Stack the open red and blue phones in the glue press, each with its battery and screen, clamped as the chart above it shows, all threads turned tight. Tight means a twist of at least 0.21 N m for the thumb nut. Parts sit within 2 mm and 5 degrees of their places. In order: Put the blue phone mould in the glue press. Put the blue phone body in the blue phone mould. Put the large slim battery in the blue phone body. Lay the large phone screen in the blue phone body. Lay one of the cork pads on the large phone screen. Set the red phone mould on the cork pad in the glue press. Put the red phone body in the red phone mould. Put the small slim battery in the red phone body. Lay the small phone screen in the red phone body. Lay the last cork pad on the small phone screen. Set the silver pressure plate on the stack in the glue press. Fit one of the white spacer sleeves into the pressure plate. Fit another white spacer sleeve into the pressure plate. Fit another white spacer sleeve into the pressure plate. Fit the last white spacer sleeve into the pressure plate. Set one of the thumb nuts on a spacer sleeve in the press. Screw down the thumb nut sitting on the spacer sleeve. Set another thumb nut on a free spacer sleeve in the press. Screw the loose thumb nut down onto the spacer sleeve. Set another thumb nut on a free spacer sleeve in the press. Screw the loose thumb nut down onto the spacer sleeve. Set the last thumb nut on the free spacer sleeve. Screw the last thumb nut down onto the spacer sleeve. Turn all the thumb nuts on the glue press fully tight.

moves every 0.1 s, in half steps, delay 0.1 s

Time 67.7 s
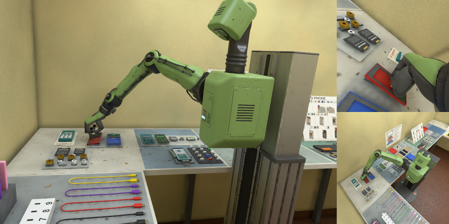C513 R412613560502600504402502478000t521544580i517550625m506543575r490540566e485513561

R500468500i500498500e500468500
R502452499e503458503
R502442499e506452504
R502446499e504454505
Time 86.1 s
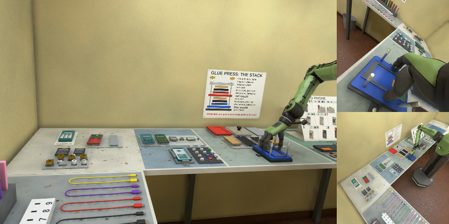C513 R641610557498600500403499477075t515502624i524591625m506591625r490542560e706515602

Rr500499505
Rr500499504
hold
hold
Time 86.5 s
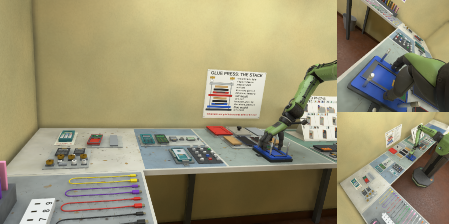C513 R641610557498600500403499477075t515502624i524591625m506591625r490541566e706515602

R502490499e502492499
R502474499e502476499
R500458500e500460500
R500448500e492450501
R501442502e486444502
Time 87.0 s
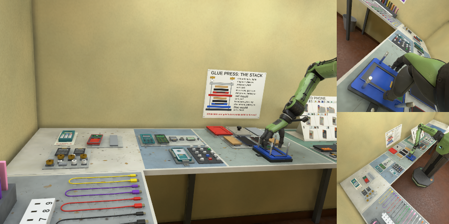C513 R641604557498600500403499477075t515502624i524591625m506591625r490541566e706508602

R503446501e492448501
R503448503e498454501
R503454503e504458500
R503464503e514468498
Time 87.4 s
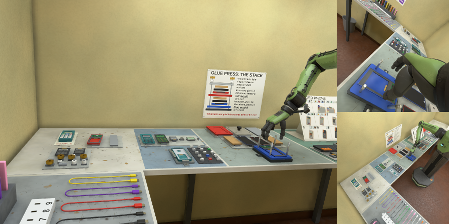C513 R640593556499600501403499477075t515502624i524591625m506591625r490541566e705497602

R503482503e513484499
hold
hold
hold
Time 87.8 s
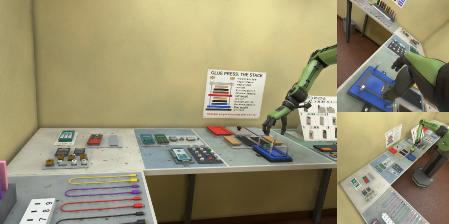C513 R641590557498600500403498477075t515502624i524591625m506591625r490541566e707495602

hold
hold
B503500501
B509500504
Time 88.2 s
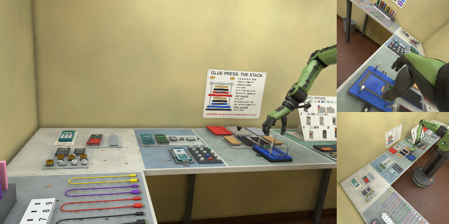C513 R641590557498600500403498477075t515502624i524591625m506591625r490541566e706495602

B517500508
B524500512
B531500515
B538501518
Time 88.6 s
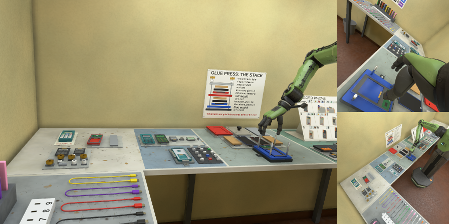C513 R631590555498600500403498475075t515502624i524591625m506591625r490541566e693495602

B544501522
B549501523
B555501525
R497500499 B560502528
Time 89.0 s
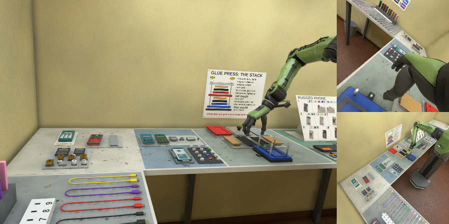C513 R607590550498600500405498469075t515502624i524591625m506591625r490541566e664495600

B564502530
B566502530
B569502531
B572502533
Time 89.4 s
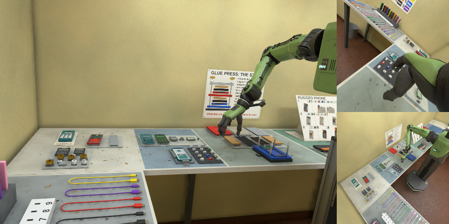C513 R573590540498600500408498460075t515502624i524591625m506591625r490541566e624495595

B573502534
B574502535
B574503535
B573503534
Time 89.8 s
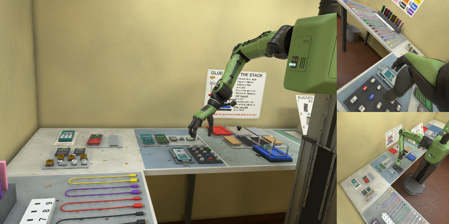C513 R535590525498600500413498451075t515502624i524591625m506591625r490541566e580495585

B571502532
B569502530
B566502530
B562502529
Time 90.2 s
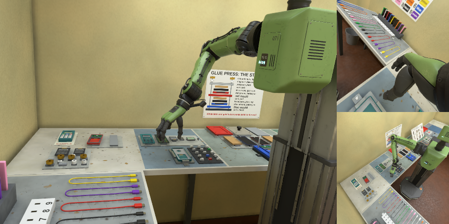C513 R501590507499600499418498443075t515502624i524591625m506591625r490541566e541495571

B557502526
B553502524
B547501521
B542501518
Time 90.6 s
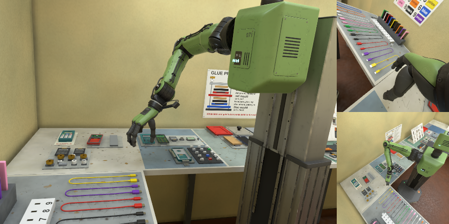C513 R475590490499600499423499436075t515502624i524591625m506591625r490541566e511495558

B535501516
B528501513
B521501509
B514501506
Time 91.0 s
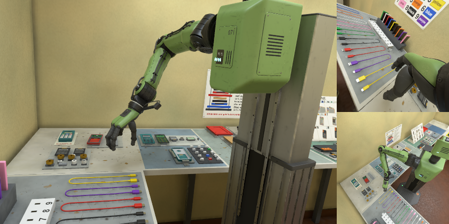C513 R461590479499600499426499433075t515502624i524591625m506591625r490541566e495495550

B507501503
hold
hold
hold
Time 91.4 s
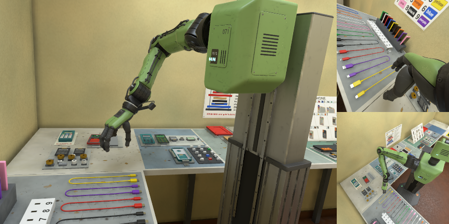C513 R458590477499600499426499433075t515502624i524591625m506591625r490541566e494495549

hold
R476510520501506497500t500502500i500497500m500498500 B500500500
R451518542503512497500t500506500i500494500m500495500
R432518559503516497500i500494500
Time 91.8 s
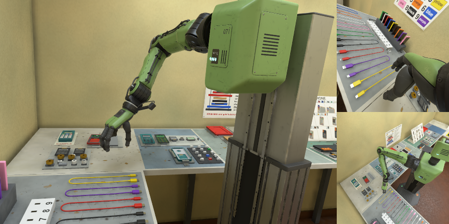C513 R455591480500600500424500435073t515503624i524590625m506590625r490541566e491493548

R422514565503518497500t500505500i500495500m500495500
R416508568503520497500i500498500m500499500
R416498566503520497500t500507500i500496500m500497500r500500499
R412490563504518498500t500502500i500499500m500499500r500500501
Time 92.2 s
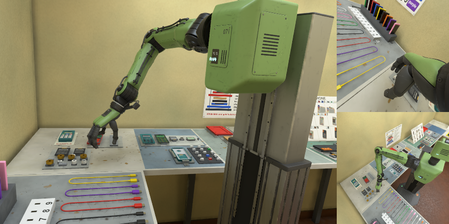C513 R439594494503600501416503446062t515508624i524584625m506586625r490541566e483487544

R411482561502518499500t500506500i500496500m500496500r500500499
R412476557501520502500t500499500i500501500m500499500r500500501
R413468554501518502500
R413460550501518502500
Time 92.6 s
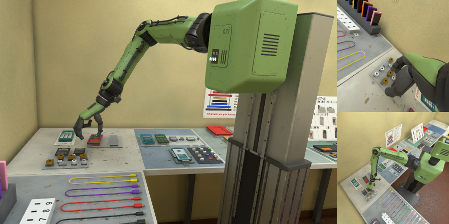C513 R420590507503600502409504458055t515513624i524582625m506583625r490541566e475480539

R415454545500518504500
R416450537500516504500t500499500
R421448533500516504500
R431450526500514504500
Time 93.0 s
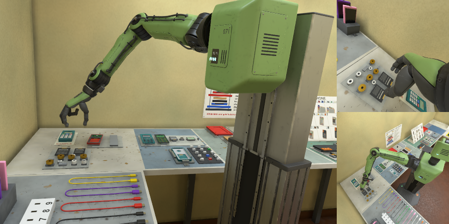C513 R402580516502600501405502469058t515511624i524583625m506583625r490541566e469475532

R443454519498512505500
R457462512499508503500
R468470508499506503500
R482482504
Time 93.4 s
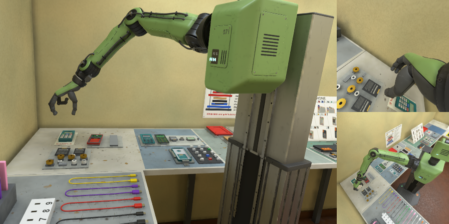C513 R390571520499600500403499476058t515511624i524583625m506583625r490541566e466472528

hold
hold
hold
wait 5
R505502502
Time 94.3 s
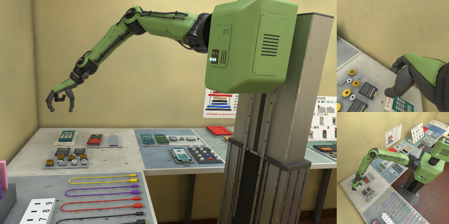C513 R389569520498600500403498477058t515511624i524583625m506583625r490541566e466472528

R506504504
R505504502
hold
hold
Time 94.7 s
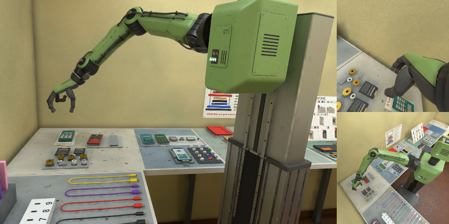C513 R390570521498600500403498477058t515511624i524583625m506583625r490541566e466472529

hold
R500502500
R500510500e500510500
R500522500e501522502
R500534500e501536502
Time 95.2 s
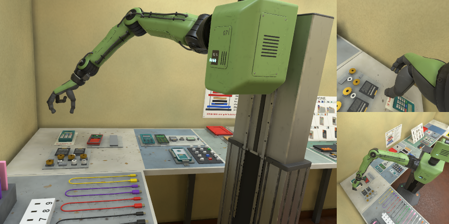C513 R390572521498600500403498477058t515511624i524583625m506583625r490541566e466475529

R500544500e499540498
R500554500e496546495
R499556498e496546495
R497552499e496544495
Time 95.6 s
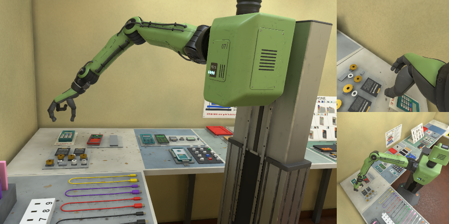C513 R390583521499600500402499478058t515511624i524583625m506583625r490541566e466484529

R496550500e497544497
R496548502e499544498
R498548501e501546502
R497550499e500546500
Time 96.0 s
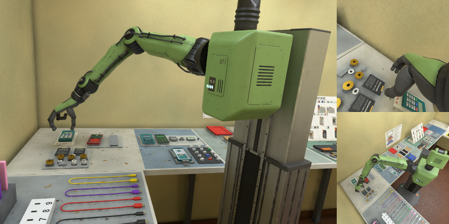C513 R390593521499600501402499478058t515511624i524583625m506583625r490541566e466494528

R497548499e500544500
R497548499e500544500
R498548501e500546500
R498548501e500544500
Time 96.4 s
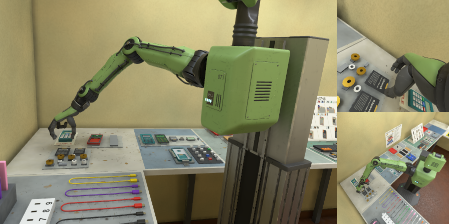C513 R390603521499600501402499478058t515511624i524583625m506583625r490541566e466504528

R498550501e499546498
R497548499e499544498
R497544499e501544502
R497536499e504544505
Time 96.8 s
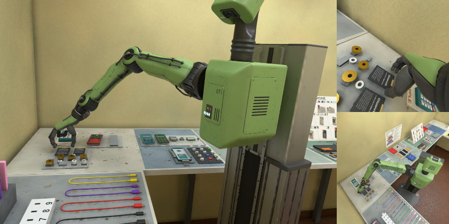C513 R390613521499600500403499478058t515511624i524583625m506583625r490541566e466514528

R498524501e504532505
R500510500e501514502
hold
hold
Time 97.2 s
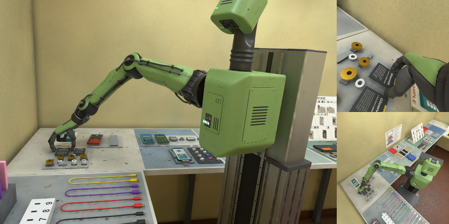C513 R389615521499600500403499477059t515510624i524583625m506583625r490541566e466518529

hold
Rt500501500
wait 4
R502500499
hold
hold
R503500501
R504500500498500501500t500502500
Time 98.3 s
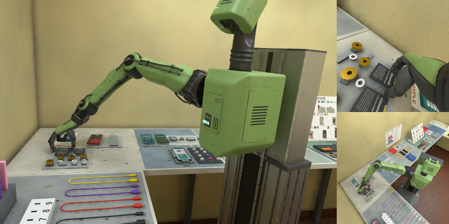C513 R390615521499600500403499477059t515510624i524583625m506583625r490541566e466518529

R504500500
R504500500
R503500501498500501500t500500501
R502500499t500499501
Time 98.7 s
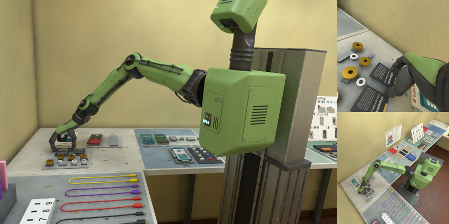C513 R390615521498600498403498477056t515512624i524583625m506583625r490541566e467518530

hold
Rt500503500i500495500m500496500
Rm500495500
Ri500495500
Rt501501499i500499500m501500500
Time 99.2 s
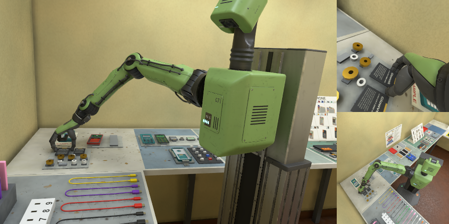C513 R390615521498600498403498477052t514513625i524580625m506580625r490541566e467518530

Rt501505499i500498500m500499500r500500499
Rt501508499m500498500r500500497
Ri500497500m500497500
Ri500496500m500496500r500500497
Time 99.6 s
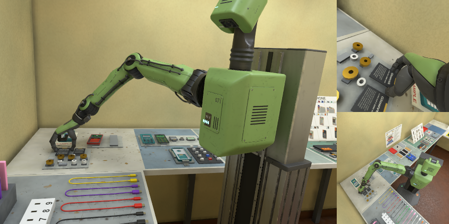C513 R390615521498600498403498477051t515514624i524580625m506580625r490541564e467518530

Rt501508500m500496499r500500497
hold
Rr500500497
hold
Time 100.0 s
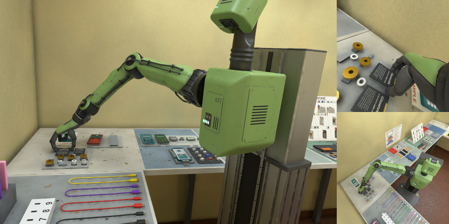C513 R390615521498600498403498477051t515514625i524579625m506579625r490541561e467518530

R500496500r500501497
R500488500e501488502
R500476500e501478502
R502466499e501468502
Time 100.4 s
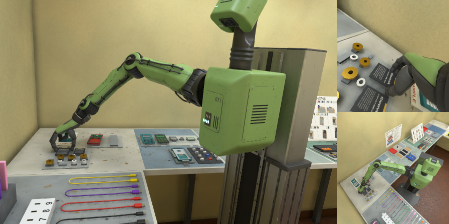C513 R390614521498600498403498477051t515514625i524579625m506579625r490542558e467516530

R502458499e501460502
R502450499e501456502
R500444500e503454503
R502442499e503454503
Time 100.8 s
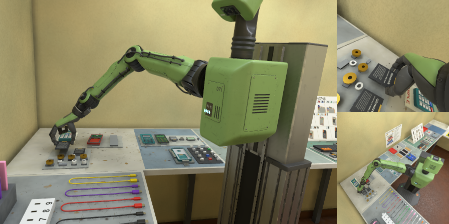C513 R390604521498600498403497477051t515514625i524579625m506579625r490542558e468506530

R502446499e503454501
R504450498e500456500
R504450498e500456500
R504450498t499508499i499496499r500501499e501456502
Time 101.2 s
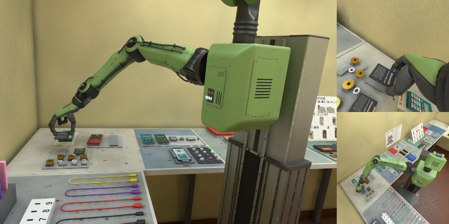C513 R390594521498600497403497477051t515514625i524579625m506579625r490542558e468496531

R504450500e500456500
R504450500e500456500
R504450498e500456500
R504450498e500456500
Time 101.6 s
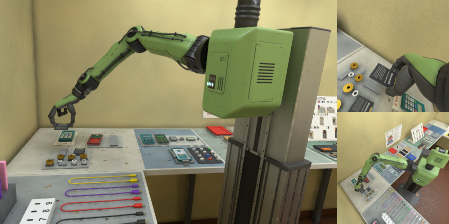C513 R390584521498600497403497477051t514514625i524579625m506579625r490543557e468486531

R504450498e500456500
R504448500e501454502
R504450500e500456500
R504448498e500454500
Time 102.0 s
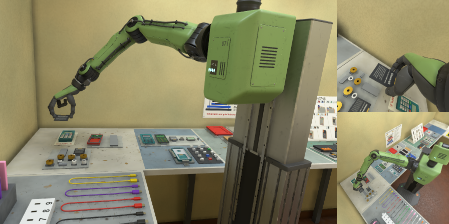C513 R390574521498600497403497477051t514514624i524579625m506579625r490543557e468476531

R504448498e500454500
R504450498t502508499e500454500
R504450500e500456500
R504452500e500456500
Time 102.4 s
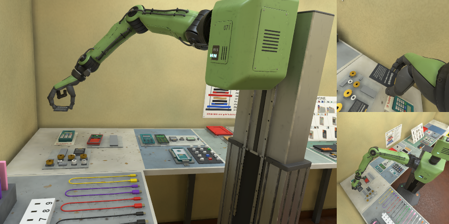C513 R390564521498600497403497477051t514514624i524579625m506579625r490543557e468466531

R504450498e500454500
R504454498e499454498
R504460498e497456497
R502470499e497464497
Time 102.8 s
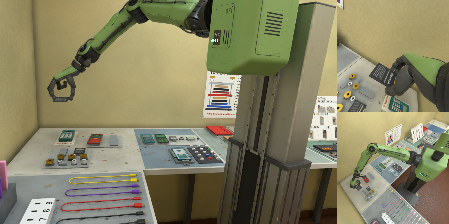C513 R390554521498600497403497477051t515514624i524579625m506579625r490543557e468456530

R500480500t499507499e499480498
R500492500
hold
hold
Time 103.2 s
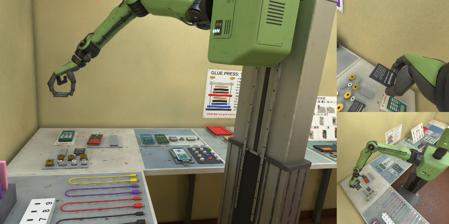C513 R390551521498600498403498477051t514514624i524579625m506579625r490543557e467454530

hold
hold
B497500498
B490500496
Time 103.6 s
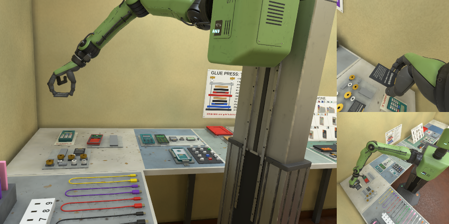C513 R391551521498600498403498477051t514514624i524579625m506579625r490543557e468454531

B482500492
B475500489
B468500485
Rt501508499i500496500 B461501482
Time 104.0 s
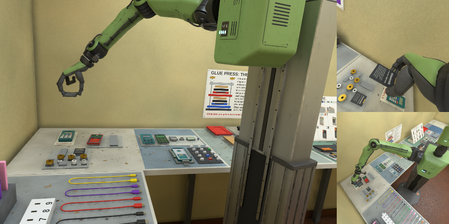C513 R402551531498600498402498480051t514514624i524579625m506579625r490543557e479454538

B454501479
R503498503 B448501477
B443501475
B439502472
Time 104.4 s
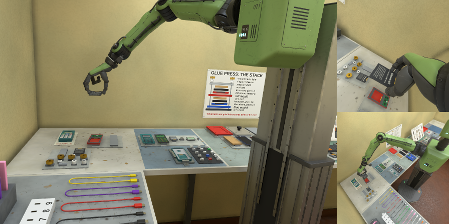C513 R428551551498600498401498487051t514514624i524579625m506579625r490543557e506454552

B435502471
B431502470
B429502469
B427502468
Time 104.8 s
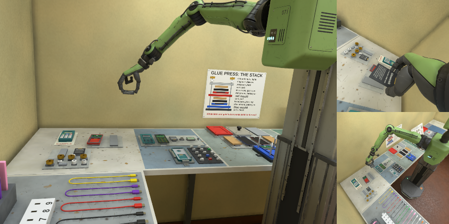C513 R465551575498600498400498496051t514514624i524579625m506579625r490543557e542454569

B427502468
B427502467
B427502467
B429502468
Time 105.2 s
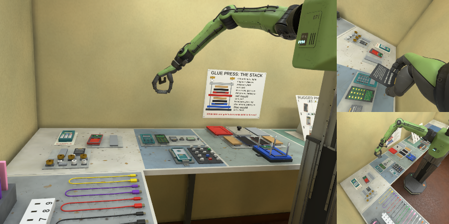C513 R507551596498600498400498506051t514514624i524579625m506579625r490543557e583454583

B432502469
B435502470
B439502473
B444502476
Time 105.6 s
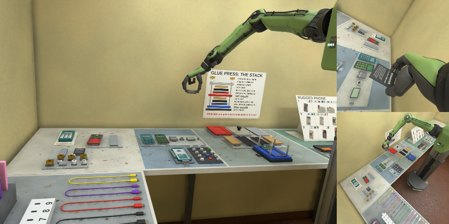C513 R547551613497600499401497515051t514514624i524579625m506579625r490543557e621454592

B449501478
B454501481
B461501483
R497500497 B468501486
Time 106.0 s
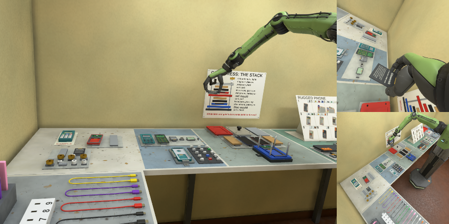C513 R575551622497600499402497521051t514514624i524579625m506579625r490543557e649454597

Rt502507500m500496499 B476501490
B483501493
B490500496
hold
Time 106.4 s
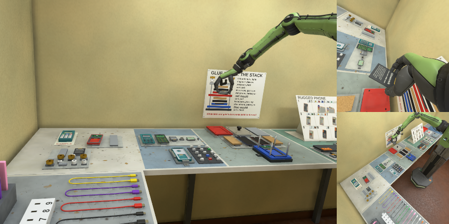C513 R586551624497600499403497523051t515514624i524579625m506579625r490543557e659454598

hold
Rt499508500i499496500
hold
hold
